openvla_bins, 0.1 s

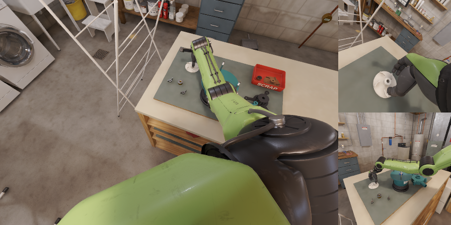R 150 -308 860, 1 42 91, 24 -88 41, 46, tips 15 16 124, 24 77 125, 6 77 126, -10 41 66. Base. Head -24 63. Camera 694, 0 -45 -89

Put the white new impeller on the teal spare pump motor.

127 128 129 128 128 127 123 128 128 128 128 128 128 128 128 128 128 128 128 128 128 128 128 128
